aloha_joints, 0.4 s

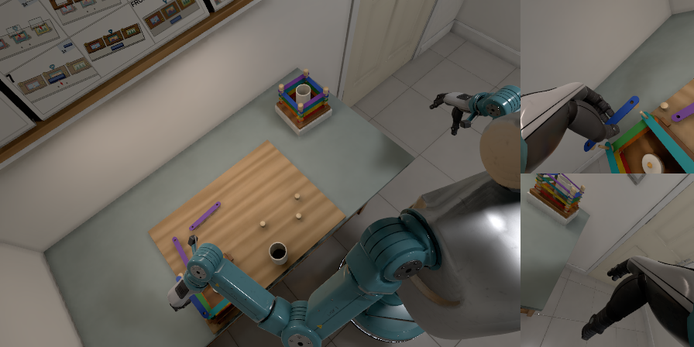R joints 13 17 -8 136 11 -104 18, 414 -227 169, 0 0 -100, 100 0 0, 96, tips 15 -12 123, 21 106 124, 4 106 125. L joints -19 40 59 101 8 -100 64, 159 729 160, -1 3 -100, 35 -93 -4, 15, tips 15 -32 124, 21 -62 125, 4 -61 126. Torso joints 339. Base. Camera -4 452 1070, 45 -4 -89, -31 -94 -12
[-0.327, 0.694, 1.022, 1.763, 0.137, -1.746, 1.121, 0.16, 0.015, -0.032, 0.124, 0.021, -0.062, 0.125, 0.004, -0.061, 0.126, 0.226, 0.292, -0.141, 2.376, 0.184, -1.808, 0.315, 1.00, 0.015, -0.012, 0.123, 0.021, 0.106, 0.124, 0.004, 0.106, 0.125, 0.339, 0.000, 0.000, 0.000]

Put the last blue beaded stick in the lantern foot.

[-0.343, 0.675, 1.007, 1.759, 0.140, -1.703, 1.097, 0.00, 0.015, -0.035, 0.123, 0.021, -0.061, 0.125, 0.004, -0.059, 0.125, 0.226, 0.293, -0.141, 2.377, 0.184, -1.808, 0.315, 1.00, 0.015, -0.012, 0.123, 0.021, 0.106, 0.124, 0.004, 0.106, 0.125, 0.339, 0.000, 0.000, 0.000]
